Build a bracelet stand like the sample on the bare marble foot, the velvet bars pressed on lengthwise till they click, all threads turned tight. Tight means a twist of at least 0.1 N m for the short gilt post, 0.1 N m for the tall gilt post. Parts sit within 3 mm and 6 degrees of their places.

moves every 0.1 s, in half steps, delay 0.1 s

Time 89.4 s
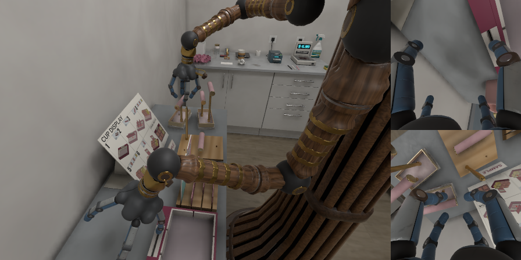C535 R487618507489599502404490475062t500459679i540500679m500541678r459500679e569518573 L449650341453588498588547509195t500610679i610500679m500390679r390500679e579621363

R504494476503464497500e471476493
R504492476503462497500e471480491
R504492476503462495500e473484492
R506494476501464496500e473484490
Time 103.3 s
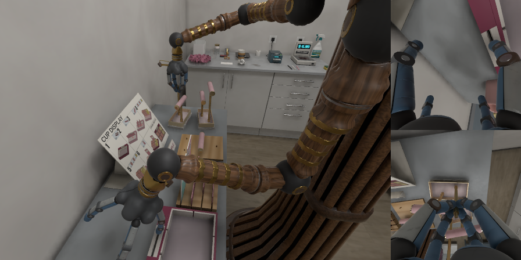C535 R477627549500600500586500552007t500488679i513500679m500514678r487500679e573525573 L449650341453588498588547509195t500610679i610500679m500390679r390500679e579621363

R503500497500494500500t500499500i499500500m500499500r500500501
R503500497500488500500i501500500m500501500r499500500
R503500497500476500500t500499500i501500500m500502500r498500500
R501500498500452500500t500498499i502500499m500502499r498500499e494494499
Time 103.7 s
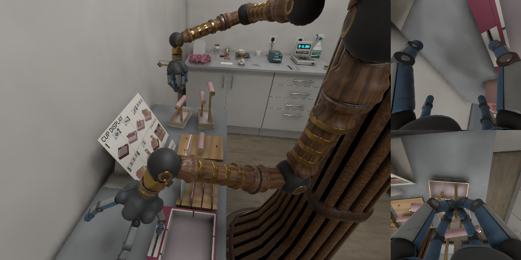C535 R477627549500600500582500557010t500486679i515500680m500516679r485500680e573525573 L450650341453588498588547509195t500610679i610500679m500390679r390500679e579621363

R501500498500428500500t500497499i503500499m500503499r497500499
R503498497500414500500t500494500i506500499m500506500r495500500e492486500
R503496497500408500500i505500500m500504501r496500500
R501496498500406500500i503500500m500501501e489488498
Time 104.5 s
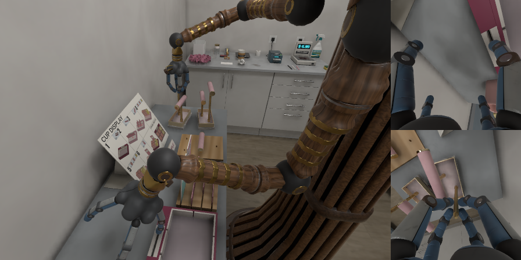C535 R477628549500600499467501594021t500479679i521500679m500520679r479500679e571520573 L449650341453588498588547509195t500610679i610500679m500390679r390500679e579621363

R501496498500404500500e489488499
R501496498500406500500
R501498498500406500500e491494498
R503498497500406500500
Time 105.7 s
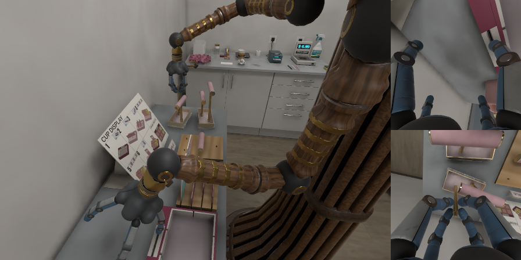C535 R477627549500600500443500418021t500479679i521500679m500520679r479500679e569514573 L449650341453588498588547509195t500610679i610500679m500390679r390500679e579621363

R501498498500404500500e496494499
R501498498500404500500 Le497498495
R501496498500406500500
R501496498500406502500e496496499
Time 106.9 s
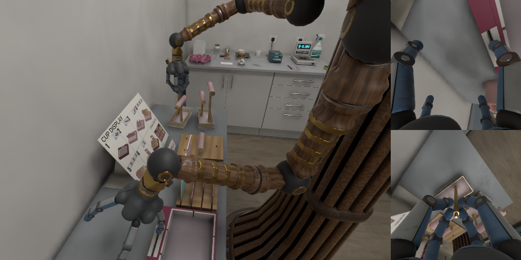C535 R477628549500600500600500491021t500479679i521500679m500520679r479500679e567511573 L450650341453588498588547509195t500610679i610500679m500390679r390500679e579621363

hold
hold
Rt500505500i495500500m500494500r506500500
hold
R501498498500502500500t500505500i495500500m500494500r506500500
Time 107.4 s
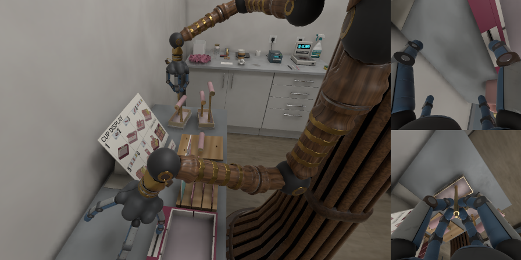C535 R477627549500600500600500492016t500482679i519500679m500518680r482500680e568511573 L449650341453588498588547509195t500610679i610500679m500390679r390500679e579621363

R501498498500504500500t500505500i494500500m500494499r507500499
R501498498500506500500t500505500i494500500m500499499r506500499
R501498498500506500500t500503498i495500497m500494497r505500497
R503500497500512500500t500508495i487500492m500485492r513500492
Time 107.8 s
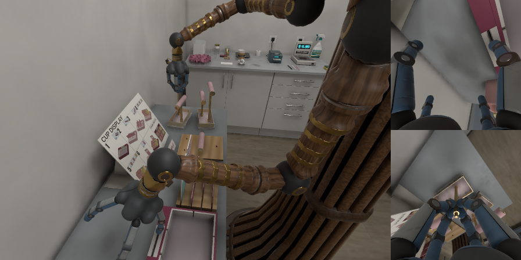C535 R477627549500600500599500488010t500486680i515500681m500516680r486500680e568511573 L450650341453588498588547509195t500610679i610500679m500390679r390500679e579621363

R503500497500524500500t500513491i480500486m500477486r521500486
R501496498500548500500t500515491i477500485m499476485r523500485e491500498
R501496498500572500500i478501486r522500486 Le497498495
R501496498500586500500t500514491
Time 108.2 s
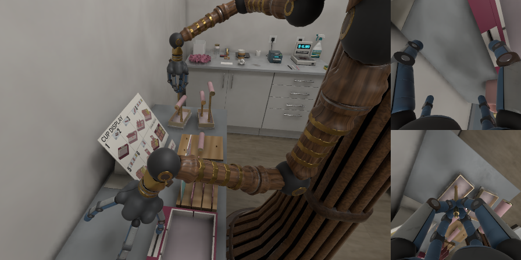C535 R477628549500600500592500461007t500487678i514499679m501514679r488500679e568511573 L449650341453588498588547509195t500610679i610500679m500390679r390500679e579622363

R501496498500590500500
R503496497500592500500e500508500
R501496498502594500500
R501496496502594500500e493504498
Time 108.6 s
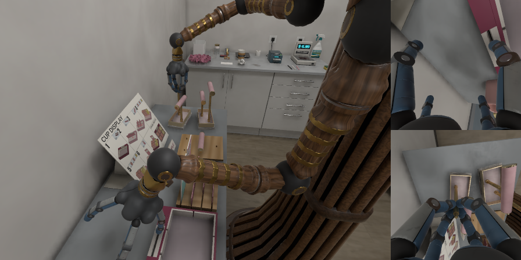C535 R477628549500600499545500411007t500487678i514499679m501513679r487500679e568512573 L449650341453588498588547509195t500610679i610500679m500390679r390500679e579621363

R501496496500594500500 Le497496495
R503496497500594500500
R503494495500594500500i478502486m498478486r521499487e500508500
R501496496500594500500
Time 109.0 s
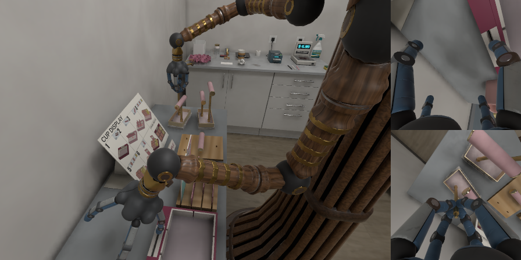C535 R477628549500600500474500403007t500487678i514499679m501513679r488500679e569514573 L449650341453588498588547509195t500610679i610500679m500390679r390500679e579621363

R501496496500594498500e498508499
R503496495500594500500e498506499
R503496495500594500500
R503494495500594500500e496506499
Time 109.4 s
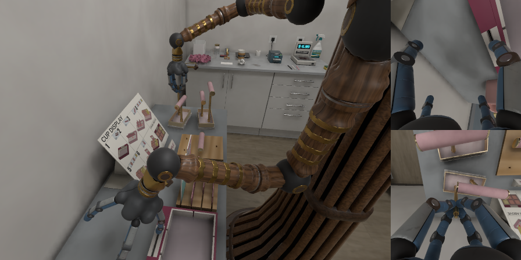C535 R477628549500600500416500445007t500487678i514499679m501513679r487500679e569515573 L449650341453588498588547509195t500610679i610500679m500390679r390500679e580620363

R501496496500594500500
R501494496500594500500e498512499
R501494496500594500500e498510499
R501496496500594500500i478503485
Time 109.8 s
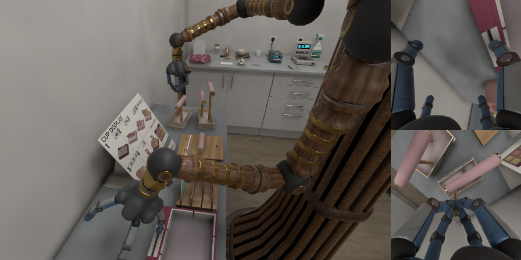C535 R477628549500600500401500515007t500487678i514499679m500513679r487500679e570516573 L449650341453588498588547509195t500610679i610500679m500390679r390500679e579621363

R501494496500594500500e498512499
R501494496500594500500
R501496496500594500500e502512500
R501494496500594500500e502510500
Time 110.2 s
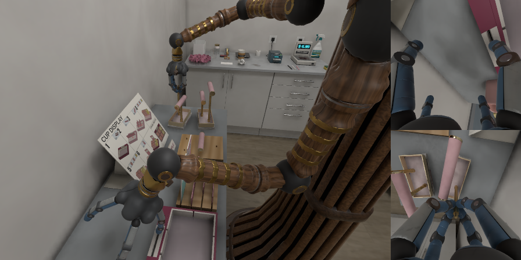C535 R477628549501600500436500577007t500487678i514500678m500513679r487500679e571519573 L449650341453588498588547509195t500610679i610500679m500390679r390500679e580620363

R501494496500594500500e502510500
R501494498500594500500
R501494496500594500500e502512500
R501494496500594502500
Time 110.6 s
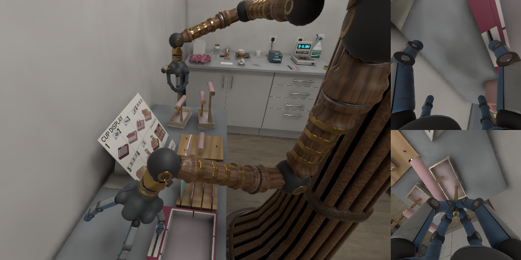C535 R477628549501600500503500600007t500487678i514500678m500513679r487500679e572521573 L449650341453588498588547509195t500610679i610500679m500390679r390500679e579621363

R501494496500594500500e500514498
R501494498500594500500
R501494498502594500500e500512498
R501494498502576500500i478503486r522498486
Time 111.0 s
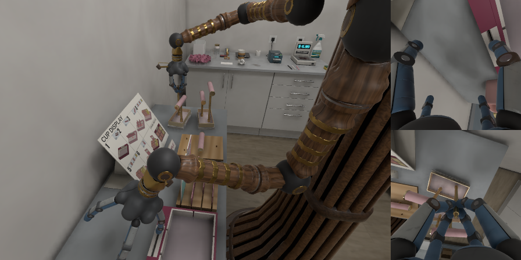C535 R477628549501600499569500572007t500487678i514500678m501513679r487500679e573524573 L449650341453588498588547509195t500610679i610500679m500390679r390500679e579621363

R501494498500538500500
hold
hold
hold
hold
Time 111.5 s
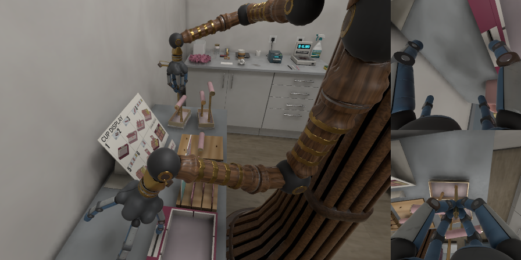C535 R477628549501600499585500552007t500487678i514500679m500513679r487500679e573526573 L449650341453588498588547509195t500610679i610500679m500390679r390500679e579621363

R503492497
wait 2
R501490498500498502500t500511493i482503489m499482489r518499489
R501490498500496502500t500504497i493501496m499493496r507500496
R503492497500488500500t500499500i501500500m500501500r499500500
R503492497502478500500t500499500i501500500m500501500r499500500e492488500
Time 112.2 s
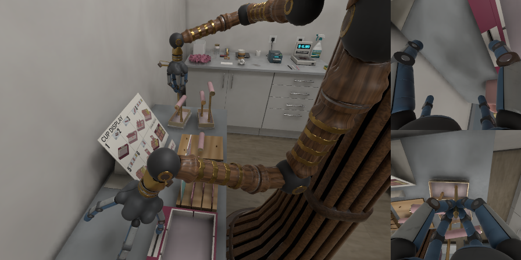C535 R477628549500600499584500554008t500486678i514500679m500514679r487500679e574526573 L449650341453588498588547509195t500610679i610500679m500390679r390500679e579621363

R501492498502454500500t500499500i501500500m500502500r499500500e492486500
R503496497500430500500t500498499i501500499m500502499r498500499e494492499
R503500497498414500500t500496499i504500499m500505499r495500499
R501500498500408500500t500496500i505500499e489492499
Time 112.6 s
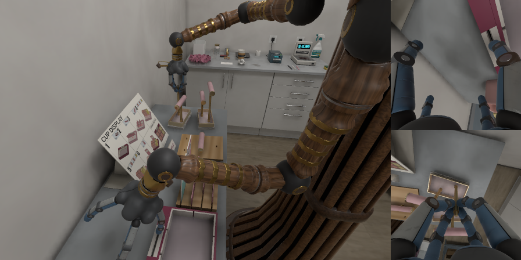C535 R477627549500600500561500579012t500484678i517500679m500516679r485500679e573523573 L449650341453588498588547509195t500610679i610500679m500390679r390500679e579621363

R501498498500406500500i504500500e487484499
R501496498500406500500i501500501
R501496496500406500500e489488499
R501498496500406500500
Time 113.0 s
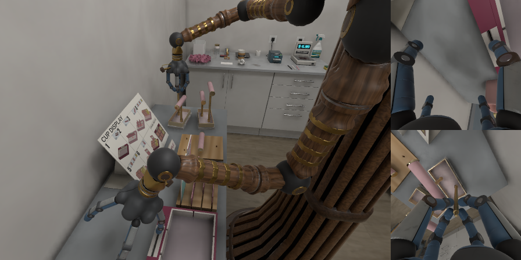C535 R477627549500600500494500600020t500480678i521500679m500520678r480500679e572520573 L449650341453588498588547509195t500610679i610500679m500390679r390500679e579621363

R501498498500406500500e491494498
R502498500500406500500
R502496500500404500500e491492498
R503498497500404500500
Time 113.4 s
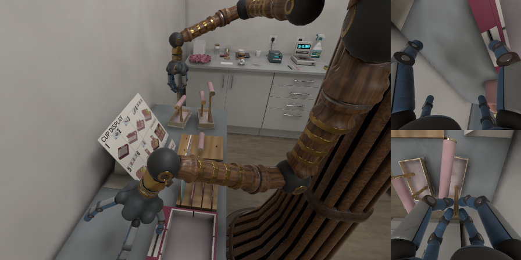C535 R477627549500600500429500570021t500480678i520500679m500520678r480500679e571518573 L449650341453588498588547509195t500610679i610500679m500390679r390500679e579620363

R501496498500406500500e489488499
R503498497500406500500
R501496498500406500500e496494499
R501496498500406500500
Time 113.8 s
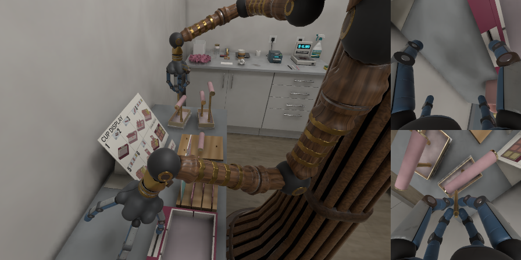C535 R477627549500600500400500504021t500480678i520500679m500520678r480500679e570516573 L449650341453588498588547509195t500610679i610500679m500390679r390500679e579622363

R501498498500406500500e491492498
R501498498500406500500
R501496498500406500500e491494498
R503498495500406500500
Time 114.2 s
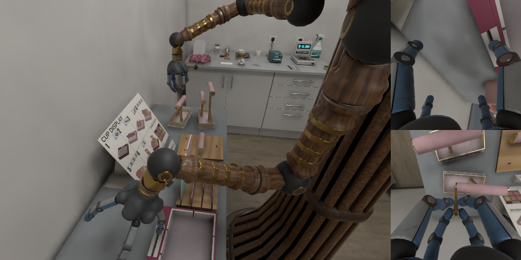C535 R477627549500600500423500436021t500480678i520500679m500520678r480500679e569514573 L449650341453588498588547509195t500610679i610500679m500390679r390500679e579621363

R503498497500406500500e496498499
R501498498500406500500 Le497496497
R501496498500406500500
R501496498500404500500e493500498
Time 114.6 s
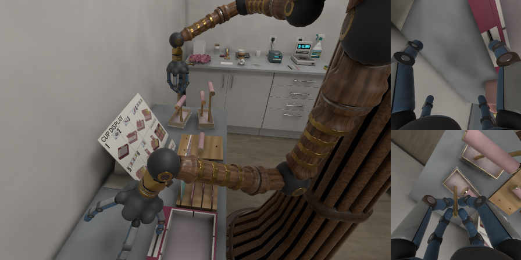C535 R477627549501600500485500401021t500480678i520500679m500520678r480500679e569513573 L449650341453588498588547509195t500610679i610500679m500390679r390500679e579621363

R501500498500404500500 Le496502493
R501498498500406502500e496496499
R503498497500406502500
R501494498500406500500e496494499
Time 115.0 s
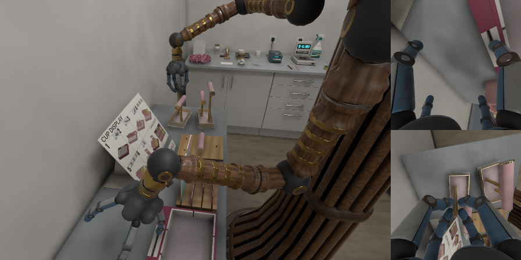C535 R477627549501600500556500417021t500480678i520500679m500520678r480500679e568512573 L450650341453588498588547509195t500610679i610500679m500390679r390500679e579621363

R501498498500406500500 Le497500495
R501498498500406500500
R503498497500424500500
R503498497500462500500
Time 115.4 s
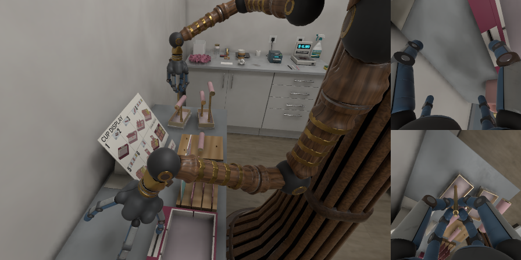C535 R477627549501600500597499475021t500480678i520500679m500520678r480500679e568511573 L449650341453588498588547509195t500610679i610500679m500390679r390500679e579621363

hold
hold
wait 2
R501500498
R501502498
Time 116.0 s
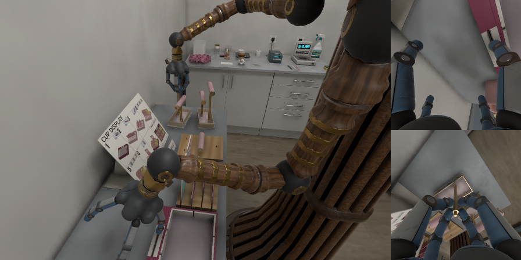C535 R477627549501600500600499492021t500480678i520500679m500520678r480500679e568511573 L449650341453588498588547509195t500610679i610500679m500390679r390500679e579621363

hold
hold
hold
Rt500504500i494500499m500496500r504500500
hold
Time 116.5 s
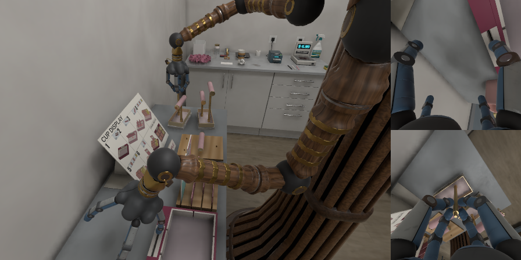C535 R477628549501600500600499492021t500480678i520500679m500520679r480500679e568512573 L449650341453588498588547509195t500610679i610500679m500390679r390500679e579621363

R501496498500502500500t500504500i495500500m500496500r505500500
R501498498500504500500t500504500i495500500m500495500r505500500
R501498498500504500500t500499500i501500500m500495500r505500500e496496499
R503498497500506500500t500499500i501500499m500495500r501500500 Le496500493
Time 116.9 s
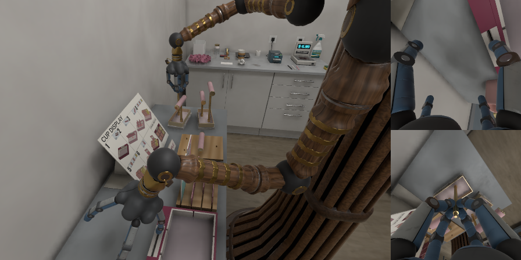C535 R477627549501600500599499490011t500484679i515500680m500515679r485500679e568512573 L449650341453588498588547509195t500610679i610500679m500390679r390500679e579621363

R503498497500514500500t500502499i497500498m500499499r502500498
R501498498500524500500t500508496i488500494m499491494r510501494
R501498498500548500500t500513493i480500490m499483489r518501489
R501496498500572500500t500514492i479500488m499481488r521500488e500504500
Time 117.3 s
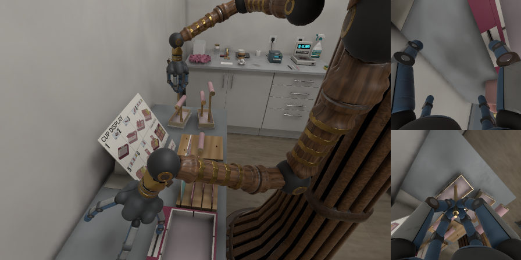C535 R477628549501600500597499474008t500485678i514500678m501513678r486500679e567511573 L449650341453588498588547509195t500610679i610500679m500390679r390500679e579621363

R501496498500584500500t500515492i478500487m499479487r522500487
R503496497502590500500r522500486
R503496497502594500500e500506500
R501496498500594500500m500480487 Le497498495
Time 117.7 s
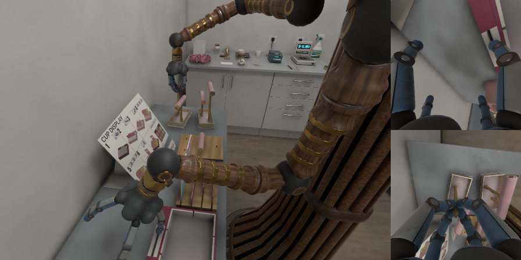C535 R477628549500600500560500420007t500486678i513500678m500512678r487500679e568512573 L449650341453588498588547509195t500610679i610500679m500390679r390500679e579621363

R501496498500594500500
R503496497500594500500e500508500
R503496497500594500500 Le496502493
R503496497500594500500
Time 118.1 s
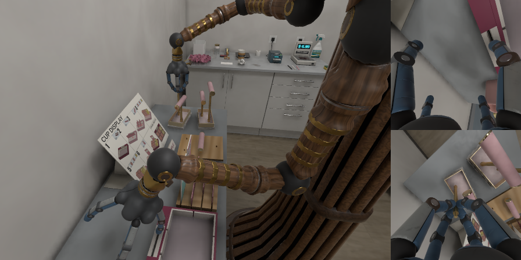C535 R477628549500600499492499400007t500486678i513501678m500513678r487500679e569513573 L449650341453588498588547509195t500610679i610500679m500390679r390500679e579621363

R501496498500594500500i478500486r522499486
R503496497500594498500e498510499
R503496497500594498500
R503496497502594500500e496506499
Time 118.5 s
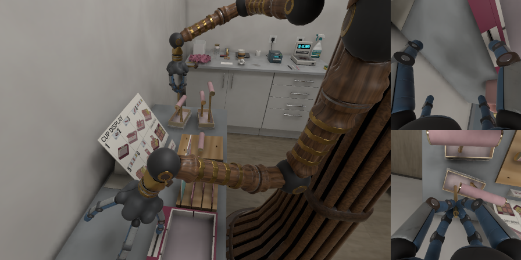C535 R477628549500600499428500431007t500486678i514501678m500513678r487500679e570515573 L449650341453588498588547509195t500610679i610500679m500390679r390500679e580620363

R503496497502594500500
R503496497500594500500e498510499
R503496497500594500500
R503496497500594500500e498510499
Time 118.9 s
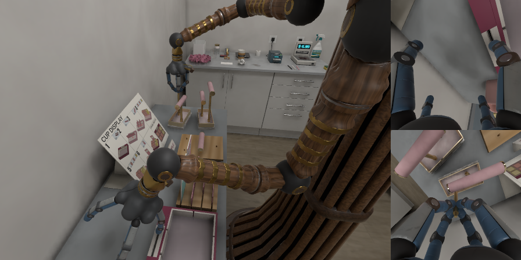C535 R477628549500600500400500497007t500486678i514501678m500513678r487500679e570516573 L449650341453588498588547509195t500610679i610500679m500390679r390500679e579621363

R503496495500594500500e496506499
R501496496500594500500
R501496496500594500500e502512500
R503496495500594500500
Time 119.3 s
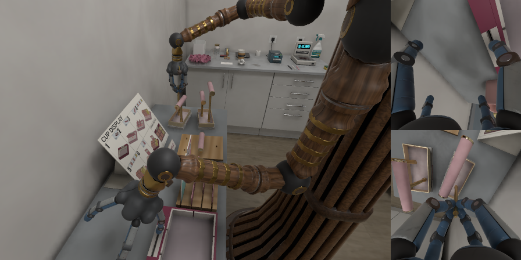C535 R477628549500600500423500564007t500486678i513501678m500513678r487500679e571518573 L449650341453588498588547509195t500610679i610500679m500390679r390500679e579621363

R503496495500594500500e498510499
R503496495500594500500i477500485
R503496495500594500500
R503496495500594500500e500516498
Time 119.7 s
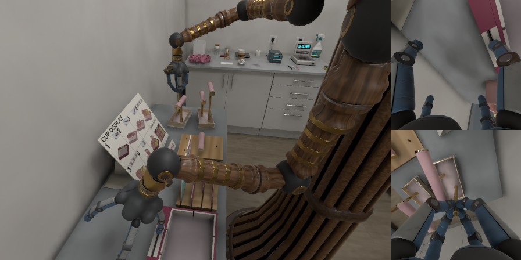C535 R477628549500600500485500599007t500486678i514501678m500513678r487500679e571520573 L449650341453588498588547509195t500610679i610500679m500390679r390500679e579621363

R503496495500594500500
R501496496500594500500m499480487e498510499
R501496496500594500500
R503496495502594500500
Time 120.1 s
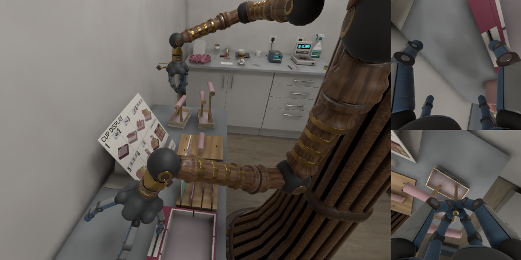C535 R477628549500600499555500583007t500486678i514501678m500513678r487500679e573523573 L449650341453588498588547509195t500610679i610500679m500390679r390500679e579621363

R503494495502576500500e500512498
R503494495500538500500
hold
hold
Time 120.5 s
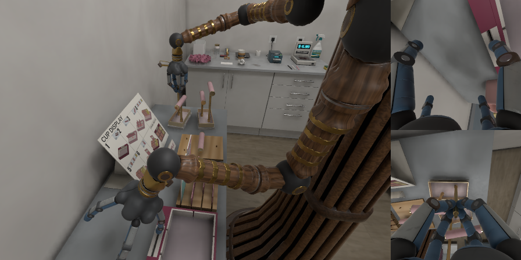C535 R477628549500600500586500551007t500486678i514501678m500513678r487500679e573526573 L449650341453588498588547509195t500610679i610500679m500390679r390500679e579621363

R501496496500496500500t499511493i481500488m499484490r518499489
R501496496500492500500t500504498i492500496m500494497r507500497
R503494495500486500500t500499500i501500500m500501500r499500500
R503496495500476500500t500499500i501500500m500501500r499500500
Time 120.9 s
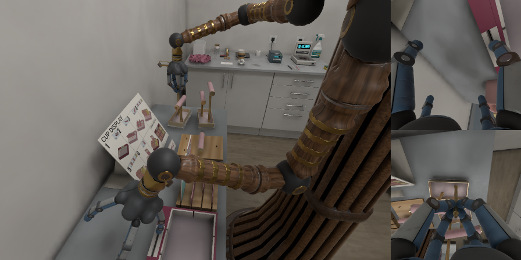C535 R477628549501600500584500554008t500486679i514501679m500514679r487500679e573526573 L449650341453588498588547509195t500610679i610500679m500390679r390500679e579621363

R503496497500452500500t500498499i501500499m500501499r498500499e494492499
R501496498500428500500t500498499i501499499m500502499r498500499
R501498498500414500500t500496500i503499500m500504500r496500500e492484500
R501498498500408500500t500497500i503499499m500503500
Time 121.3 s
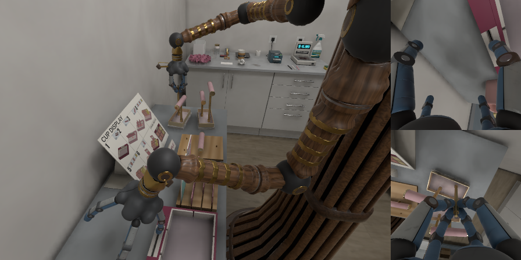C535 R477627549501600500554500584013t500483678i517501679m500516678r485500678e573524573 L450650341453588498588547509195t500610679i610500679m500390679r390500679e579621363

R501496498499406502500t500499500e494492499
R501498498498406500500i502500500m500502500r498500500
R501498498500406500500t500500501i501500501r498500500e489488498
R501498498500406500500t500499501
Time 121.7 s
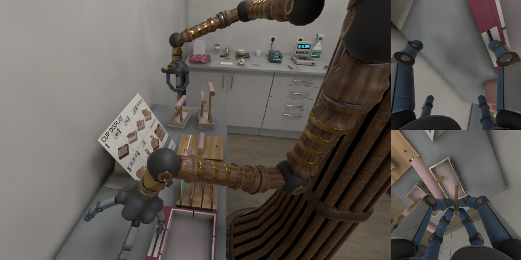C535 R477628549500600499484501599018t500481678i520501678m500519678r481500679e572521573 L450650341453588498588547509195t500610679i610500679m500390679r390500679e579621363

R501496498500406500500e489488498
R501496498500406500500
R501496498500406502500i500499500e494490499
R503498497500406500500
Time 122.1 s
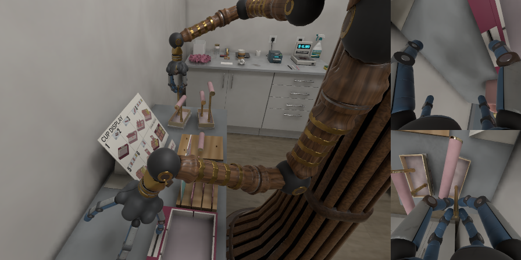C535 R476627549500600500422500563020t500480679i520501679m500520678r480500679e571518573 L449650341453588498588547509195t500610679i610500679m500390679r390500679e579621363

R503498497500406500500e491494498
R501498498500406500500
R501498498500406500500e491492498
R501498498500406500500
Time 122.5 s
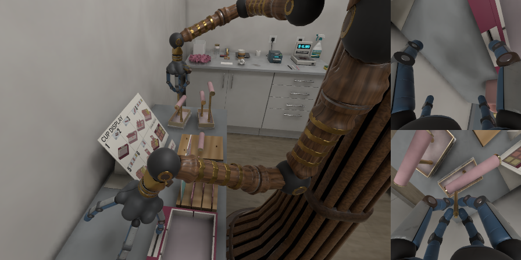C535 R477628549500600500400500495020t500480679i520500679m500520678r480500679e570516573 L449650341453588498588547509195t500610679i610500679m500390679r390500679e579621363

R501496498500404500500e491494498
R501496498500404500500
R501496498500406500500e491496498
R503498497500406500500
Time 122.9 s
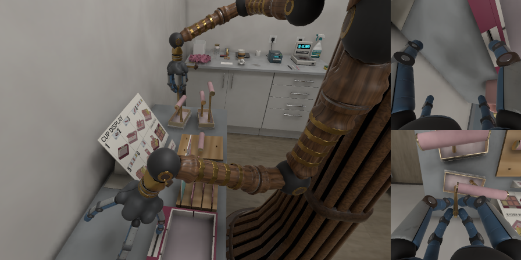C535 R477627549500600500429500429020t500480679i520500679m500520678r480500679e569515573 L449650341453588498588547509195t500610679i610500679m500390679r390500679e579621363

R501498498500406500500e496496499
R501498498500406500500e491494498 Le497496497
R501498498500406500500
R501496498500406502500e496496499
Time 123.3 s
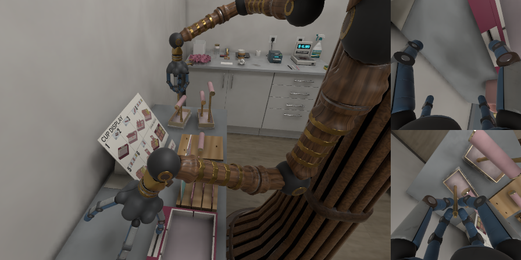C535 R477627549501600500495500400020t500480679i520500679m500520678r480500679e568513573 L449650341453588498588547509195t500610679i610500679m500390679r390500679e579621363

R503498497500406502500
R501496498500406500500e496496499
R501496498500406500500 Le497498495
R501496498500404500500
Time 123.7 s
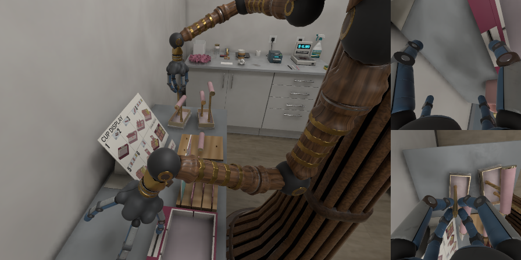C535 R477628549500600500563500422020t500480679i520500679m500520678r480500679e568512573 L450650341453588498588547509195t500610679i610500679m500390679r390500679e579622363

R501498498500404500500e496498499
R503500497500406500500 Le496502493
R503498497500424500500
R501496498500462500500
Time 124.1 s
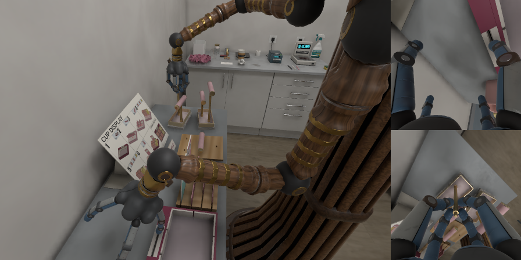C535 R477627549501600500598499483020t500480679i520500679m500520678r480500679e567511573 L449650341453588498588547509195t500610679i610500679m500390679r390500679e579621363

hold
hold
hold
Rt500505500i495500500m500496501r505500500
R503498497500502502500
